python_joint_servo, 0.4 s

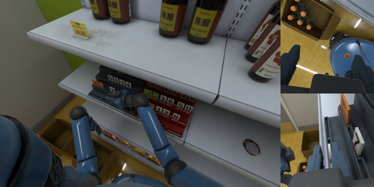R joints -41 21 95 35 -61 -38, 490 282 989, 24 87 -43, 97 -25 5, 19. L joints 32 -5 115 0 -110 -28, 349 386 786, 0 0 -100, 7 -100 0, 94. Torso joints 636. Base. Head 13 51. Camera 105 17 1556, 62 14 -78, 22 -98 0
right.servo_j([-0.707, 0.374, 1.662, 0.610, -1.072, -0.657])
right.gripper.move(0.019)
left.servo_j([0.566, -0.081, 2.001, 0.004, -1.921, -0.496])
left.gripper.move(0.094)
torso.move(0.636)
base.move(0.000, 0.000, 0.000)
head.move(0.221, 0.886)

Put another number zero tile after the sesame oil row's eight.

right.servo_j([-0.725, 0.404, 1.588, 0.609, -1.023, -0.671])
